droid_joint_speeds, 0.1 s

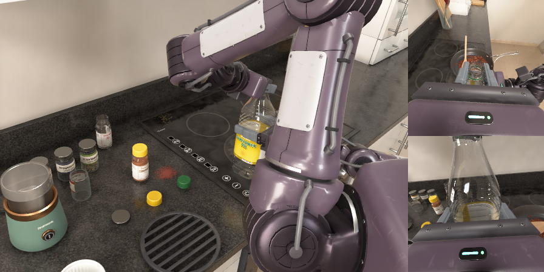R joints 65 17 -85 101 6 -36 -114, 549 212 1090, 67 73 -14, 74 -68 0, 79. L joints 156 -7 142 118 78 -4 -38, 542 196 1205, 65 -63 -42, -69 -72 0, 30. Torso joints 736. Camera -252 350 1600, 82 -2 -57, 3 -100 8

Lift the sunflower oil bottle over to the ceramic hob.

[0.00, 0.00, 0.00, 0.00, 0.00, 0.00, 0.00, 0.37, 0.00, 0.00, 0.00, 0.00, 0.00, 0.00, 0.00, 0.42, 0.000]
